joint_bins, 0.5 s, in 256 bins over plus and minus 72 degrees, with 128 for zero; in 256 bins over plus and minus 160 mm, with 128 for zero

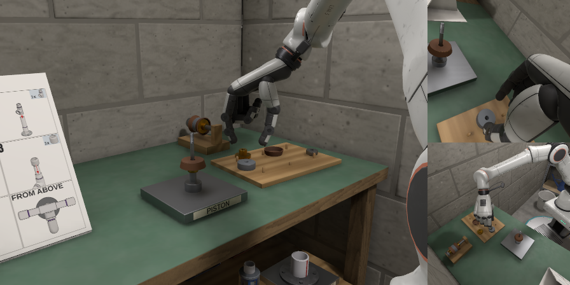R joints 21 40 71 16 85 -112, 704 -90 851, -12 9 -99, 57 82 1, 30, tips 22 31 176, 22 103 178, 9 62 105, -14 57 94, -30 56 84. Torso joints 385. Base. Camera -91 281 1095, 90 -32 -28, -34 -94 -1

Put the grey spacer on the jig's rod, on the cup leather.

128 131 130 131 124 126 57 128 128 128 128 128 128 128 128 128 128 128 128 128 128 128 128 128 128 128
